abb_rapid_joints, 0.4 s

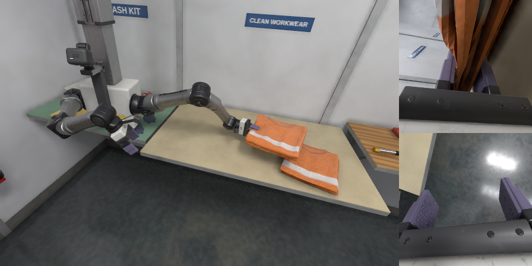R joints 92 -24 -59 58 -91 88 153, 433 309 1021, -16 50 -85, 95 32 0, 94. L joints -34 123 -88 94 -19 -76 129, 71 909 925, 41 91 2, 1 2 -100, 26. Torso joints 145. Base. Camera 1073 648 1555, -82 -7 -57, -11 99 5
T_ROB_R: MoveAbsJ [91.9,-23.5,-58.7,57.9,-90.6,88.3,153.0], vmax, fine, tool0;
T_ROB_R: g_MoveTo 93.5;
T_ROB_L: MoveAbsJ [-33.6,123.2,-88.0,94.0,-19.0,-75.9,129.1], vmax, fine, tool0;
T_ROB_L: g_MoveTo 26.3;
Set_torso [145.1];
Set_base [0.0,0.0,0.0];

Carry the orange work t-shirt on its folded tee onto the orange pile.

T_ROB_R: MoveAbsJ [91.9,-23.6,-58.7,57.8,-90.6,88.3,153.0], vmax, fine, tool0;
T_ROB_L: MoveAbsJ [-33.1,121.3,-86.7,89.3,-18.1,-73.8,128.3], vmax, fine, tool0;
T_ROB_L: g_MoveTo 0.4;
Set_base [-0.1,0.2,0.0];
